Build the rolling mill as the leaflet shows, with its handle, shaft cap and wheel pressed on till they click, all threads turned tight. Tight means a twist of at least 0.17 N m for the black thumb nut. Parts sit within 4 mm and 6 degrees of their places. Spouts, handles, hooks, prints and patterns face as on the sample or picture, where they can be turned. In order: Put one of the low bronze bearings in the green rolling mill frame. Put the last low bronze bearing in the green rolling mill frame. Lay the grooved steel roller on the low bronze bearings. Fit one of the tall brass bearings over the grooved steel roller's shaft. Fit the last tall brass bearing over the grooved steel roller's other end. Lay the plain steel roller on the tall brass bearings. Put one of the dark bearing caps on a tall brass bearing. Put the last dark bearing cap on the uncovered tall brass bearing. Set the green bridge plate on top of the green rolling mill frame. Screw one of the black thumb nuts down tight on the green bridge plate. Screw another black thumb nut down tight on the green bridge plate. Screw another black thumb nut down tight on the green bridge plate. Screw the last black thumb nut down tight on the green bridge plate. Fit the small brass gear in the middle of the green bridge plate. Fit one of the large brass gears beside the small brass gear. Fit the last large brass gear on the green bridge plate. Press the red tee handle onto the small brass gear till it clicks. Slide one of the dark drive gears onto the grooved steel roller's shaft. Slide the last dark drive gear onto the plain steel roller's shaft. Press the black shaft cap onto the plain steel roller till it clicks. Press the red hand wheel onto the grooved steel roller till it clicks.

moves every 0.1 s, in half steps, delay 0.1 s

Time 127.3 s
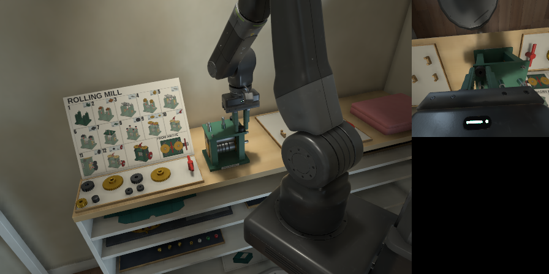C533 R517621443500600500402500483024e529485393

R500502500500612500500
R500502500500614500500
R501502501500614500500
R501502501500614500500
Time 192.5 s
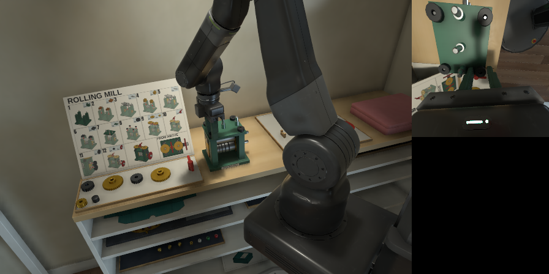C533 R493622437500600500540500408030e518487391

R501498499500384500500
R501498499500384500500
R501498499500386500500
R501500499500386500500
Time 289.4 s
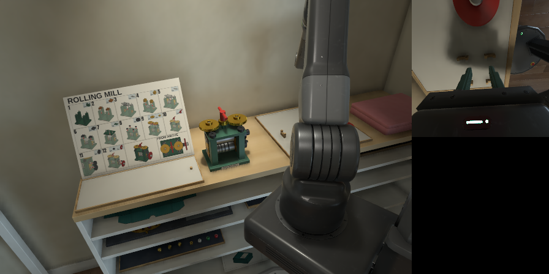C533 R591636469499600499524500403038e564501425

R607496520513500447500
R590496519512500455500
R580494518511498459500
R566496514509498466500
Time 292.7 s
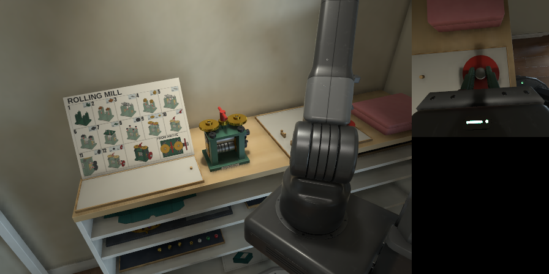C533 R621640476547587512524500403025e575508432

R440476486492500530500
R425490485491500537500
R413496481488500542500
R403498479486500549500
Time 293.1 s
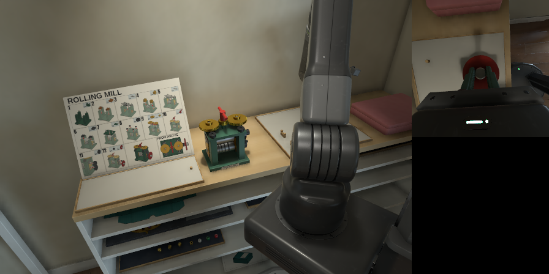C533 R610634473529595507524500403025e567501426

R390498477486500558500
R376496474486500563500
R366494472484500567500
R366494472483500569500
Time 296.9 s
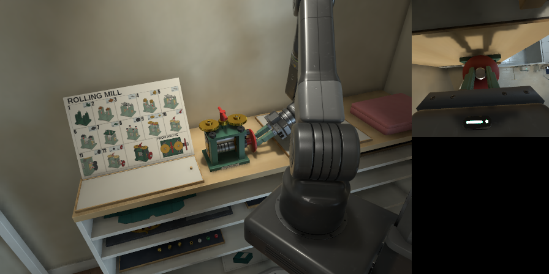C533 R530644456416550479524500403025e566524448

R483500494
R479504492
R475504491
R472506491
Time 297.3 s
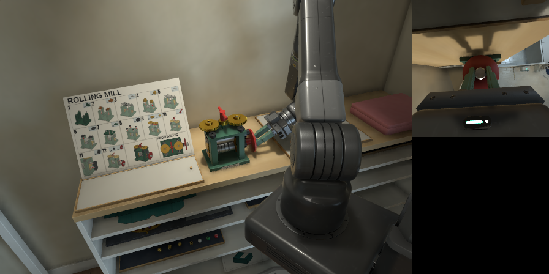C533 R530644456416550480524500403025e566524448

hold
hold
R476504492
R480504494
R487502495
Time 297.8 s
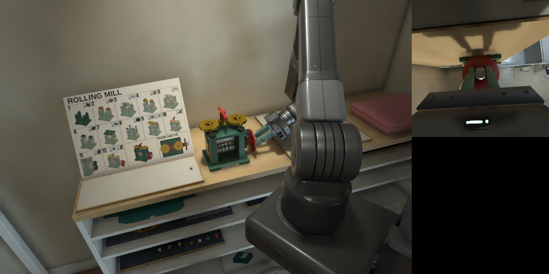C533 R530644456416550480524500403025e565524448

R493500496
R497498497
R497498497500498500511
R497498497
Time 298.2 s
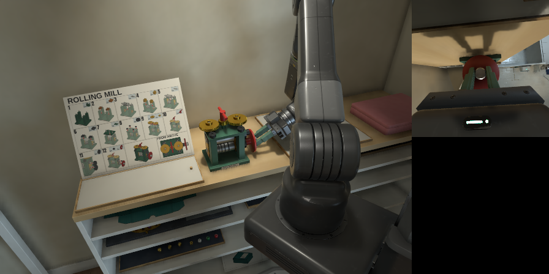C533 R530644456416550480524500403025e566524448

hold
hold
hold
hold
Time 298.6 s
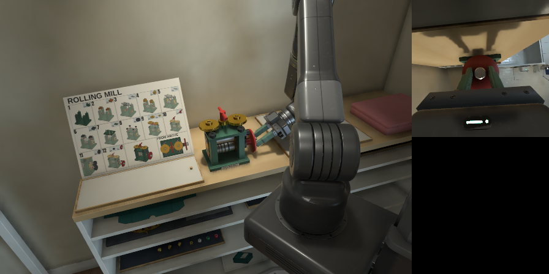C533 R530644456416550479524500403036e566524448

R501500499
R508498500
R520494503
R538490508
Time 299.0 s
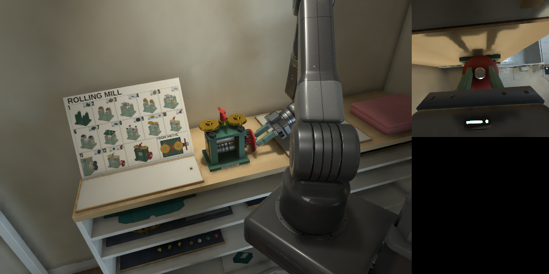C533 R531644457416550479525500403036e566524448

R552484511
R556476513
R549468511
R532452505
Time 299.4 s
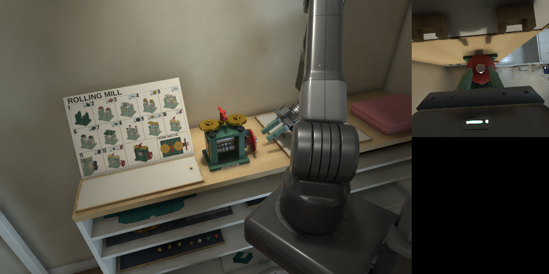C533 R542640459416550479524500403036e572523446

R516440502
R504448499
R501464499
R500482500
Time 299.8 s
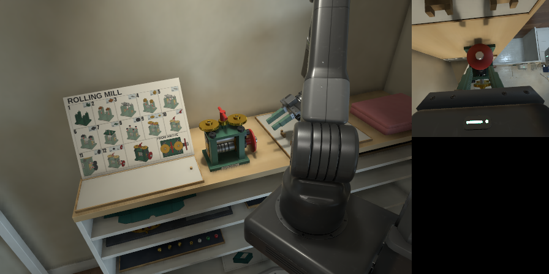C533 R545630460416550479524500403036e573515439

R499494499
hold
hold
hold
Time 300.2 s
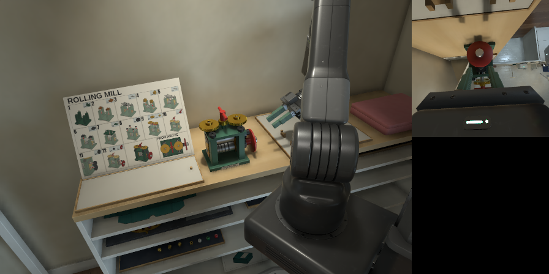C533 R546628460416550479524500403036e573514438

hold
hold
hold
hold
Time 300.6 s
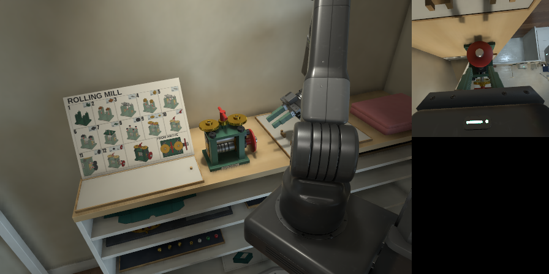C533 R545628460416550479524500403036e573514438

done
